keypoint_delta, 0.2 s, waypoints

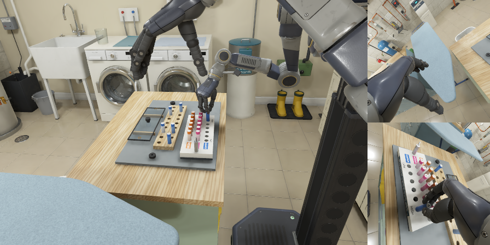R 84 527 1003, 0 100 0, -72 0 -69, 7, tips 15 35 124, 24 56 125, 6 58 125, -10 43 56, -22 42 51. L -31 155 465, 0 100 0, 99 0 -15, 96, tips 15 12 123, 21 -106 124, 4 -106 125, -13 -107 122, -28 -104 102. Base. Camera 627, -2 50 86, 100 5 0

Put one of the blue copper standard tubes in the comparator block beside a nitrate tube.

R500506500495501494506501504t500509498i499497499m500495498r500500500l501499501 L500500499500500501500500501 B500501500
